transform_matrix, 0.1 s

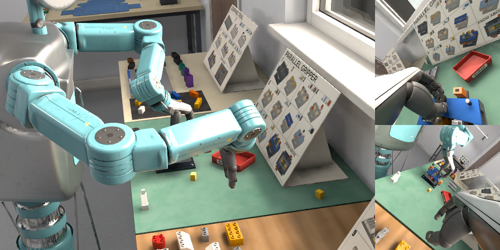R 524 -320 133, 0 0 -100, 2 100 0, 18, tips 15 24 124, 15 70 126, 6 43 74. L 459 31 89, 4 3 -100, -78 -62 -5, 18, tips 16 -31 124, 24 -64 125, 7 -64 125. Base. Camera 305 -1354 773, 11 90 -42, 99 -15 -6
right matrix: -1.000 0.018 -0.003 0.524 0.018 1.000 -0.001 -0.320 0.003 -0.001 -1.000 0.133; gripper: 0.018; thumb: 0.015 0.024 0.124; index: 0.015 0.070 0.126; middle: 0.006 0.043 0.074
left matrix: 0.626 -0.779 0.043 0.459 -0.780 -0.625 0.035 0.031 0.000 -0.055 -0.998 0.089; gripper: 0.018; thumb: 0.016 -0.031 0.124; index: 0.024 -0.064 0.125; middle: 0.007 -0.064 0.125
base: 0.000 0.000 0.000

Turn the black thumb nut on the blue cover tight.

right matrix: -1.000 0.018 -0.003 0.524 0.018 1.000 -0.001 -0.319 0.003 -0.001 -1.000 0.133; thumb: 0.015 0.023 0.124; middle: 0.006 0.044 0.074
left matrix: 0.619 -0.784 0.043 0.458 -0.785 -0.618 0.034 0.031 0.000 -0.055 -0.998 0.089; gripper: 0.003; thumb: 0.017 -0.047 0.118; index: 0.023 -0.055 0.122; middle: 0.006 -0.054 0.121
